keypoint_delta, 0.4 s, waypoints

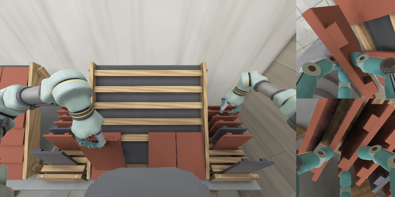R 504 522 462, -1 100 4, 0 4 -100, 41, tips 0 -29 147, 25 14 146, -24 14 146. L -194 396 182, -1 99 -14, 1 14 99, 5, tips 0 16 146, 3 -6 145, -6 -6 142. Base. Head 0 42. Camera 1541, 0 67 74, 100 0 0

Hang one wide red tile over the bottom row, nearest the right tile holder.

R516511520502500504503500495t500499500i500500500m500500500 L583566489502504507502494470t500473483i471520471m523516479 B500500500 E500500
